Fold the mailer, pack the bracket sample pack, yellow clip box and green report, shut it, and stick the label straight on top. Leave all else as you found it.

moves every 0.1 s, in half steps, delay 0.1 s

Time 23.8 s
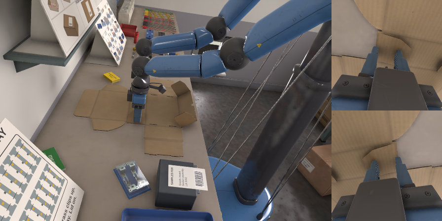C537 R490653480500600500496500600038e565569496 L492653435500600500496500600037e563563414

R501454536 L503454463
R499462544 L503462457
R498472546 L502470454
R497470537 L501470463
R498462518 L500460481
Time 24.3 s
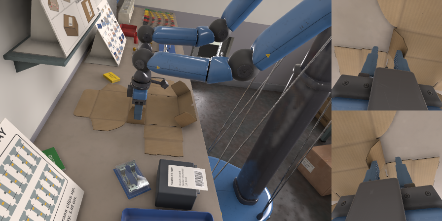C537 R490642490500600500496500600037e569572500 L493642425500600500496500600037e570569408

R501466496 L501466504
R503482471 L501484530
R502506467500500494500 L508502534500500492500
R503530482500500485500 L524520518501500477500
R502544492502500482500 L533532508501500469500
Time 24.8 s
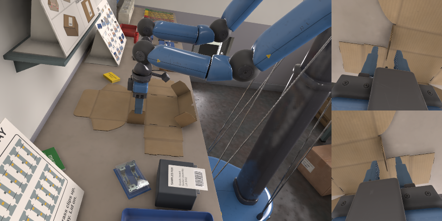C537 R490637488502600500496500600038e568572500 L494636427502600500496500600037e569569409

R501550496502500482500 L536534505502500467500
R503536499500500485500 L529524503502500473500
R503514499 L515508500
hold
R504496501500500500500
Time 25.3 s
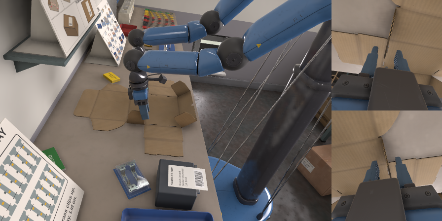C537 R491647487516599501496500600038e557565498 L501643428526597501496500600037e560562411

hold
R500500500
R498502499500500500462
hold
hold
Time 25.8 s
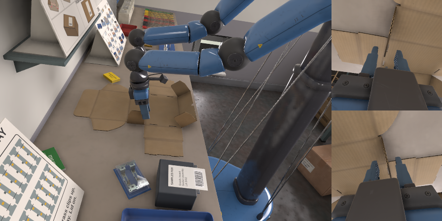C537 R491647487516599501496500600038e557565498 L501643429526597501496500600037e561562411

hold
hold
hold
hold
hold
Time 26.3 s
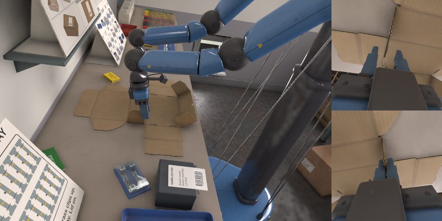C537 R491647487516599501496500600007e557565498 L501643429526597501496500600037e560562411

R504498501500500508500
R510496501500500521500
R516494503498500533500
R520494502498500546500
R523496501498500554500
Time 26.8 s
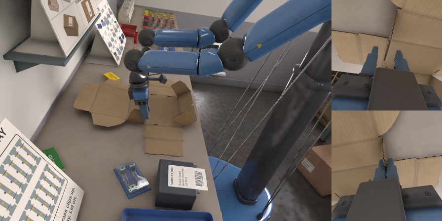C537 R493646487497600500496500600006e569572499 L501643428526597501496500600037e560562411

R525498501497500556500
R525502501500500554500
R523504501500500552500
R519506500498498539500
R511508499499498516500
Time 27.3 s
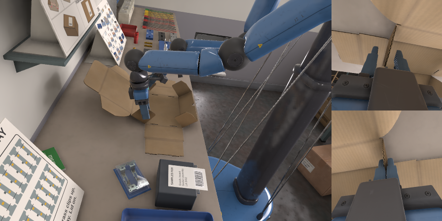C537 R499644487449586498496500600006e604582505 L501643428526597501496500600037e560562411

hold
hold
L498502499500500500462
L500500500
hold
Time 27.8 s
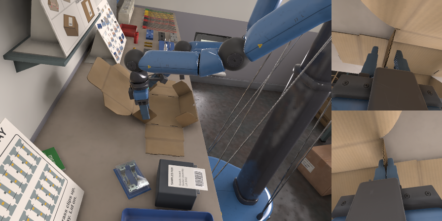C537 R500644487446584498496500600006e609583506 L501643428526597501496500600037e560562411

hold
hold
hold
hold
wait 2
L500504500498498499500
